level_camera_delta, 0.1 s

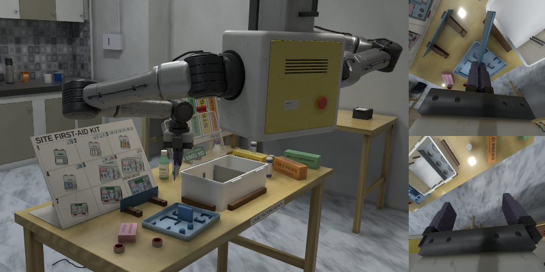R 359 150 1678, 0 100 0, 83 0 55, 94. L -74 416 1376, -1 100 0, 100 1 -7, 2. Base. Camera 588, 1 23 97, 100 -3 0

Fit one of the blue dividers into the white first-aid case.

R500500500 L531494517500481500498 B500500500
